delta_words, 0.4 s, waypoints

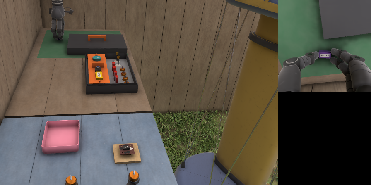R -424 581 1548, 1 100 0, -3 0 -100, 35, tips 0 -29 176, 15 29 178, -15 28 178. Base. Camera 1412, 4 52 85, 100 -7 0

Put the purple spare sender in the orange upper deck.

R right 21 up 60 near 32 ccw 8 close 15t500505498i500495499m500495499 B500500500
